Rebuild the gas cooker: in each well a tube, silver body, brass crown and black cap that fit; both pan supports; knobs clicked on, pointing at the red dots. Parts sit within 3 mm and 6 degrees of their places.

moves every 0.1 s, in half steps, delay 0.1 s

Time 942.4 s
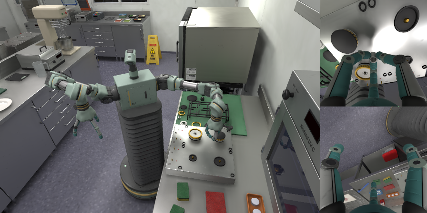C536 R399680449500600500593500536142t500418647i571541647m429541647e348629498 L567729473500600500501500400014t500514646i513492646m487492646e575686540

L384510426
L388514431
L400518438
L417528451
L440534465
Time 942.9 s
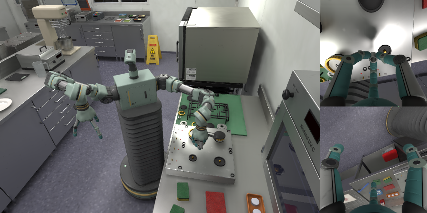C536 R399680449500600500593500536142t500418647i571541647m429541647e348629498 L544732458500600500501500400014t500514646i513492646m487492646e563689523

L464534480
L485526492
L496514499
hold
hold
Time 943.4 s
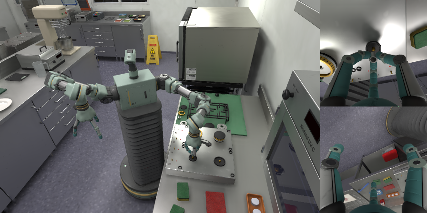C536 R399680449500600500593500536142t500418647i571541647m429541647e348630498 L538738454500600500501500400014t500514646i513492646m487492646e560692520

hold
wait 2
L503498503
L506498504
hold
hold
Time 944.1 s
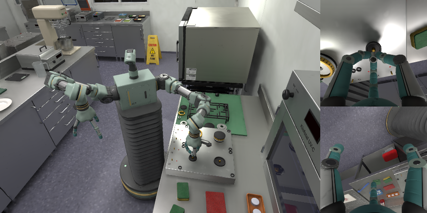C536 R399680449500600500593500536142t500418647i571541647m429541647e348630498 L539738454500600500501500400014t500514646i513492646m487492646e560692521

hold
L501508502
L502518499
L502526499
L501528502
L501526502
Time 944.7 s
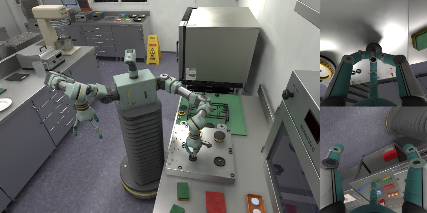C536 R399680449500600500593500536142t500418647i571541647m429541647e348630498 L539742454500600500501500400014t500514646i513492646m487492646e560695520

L501524504
L501516502
L501512504
hold
hold
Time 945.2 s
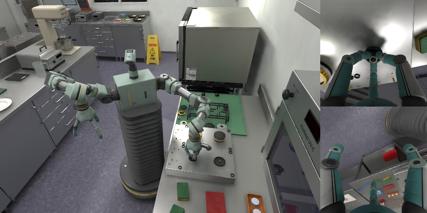C536 R399680449500600500593500536142t500418647i571541647m429541647e348630498 L539746454500600500501500400014t500514646i513492646m487492646e560697521

hold
Lt500491496i489506494m510506495
Lt500497498i496502498m504502498
L501494502t500501500i501500500m499500500
L501490502t500502500i502499500m498499500
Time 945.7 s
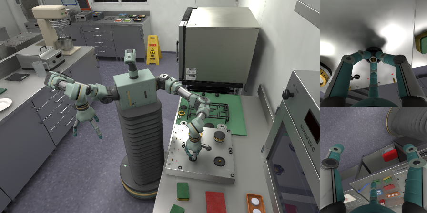C536 R399680449500600500593500536142t500418647i571541647m429541647e348630498 L539746454500600500501500400015t500515646i513492646m486492646e560697521

L501474504t500503500i503498500m498498500
L501458508t500504500i504498500m497498500
L507442529t500509500i507496500m493496500
L514438556m494497500
L523448591500504500500
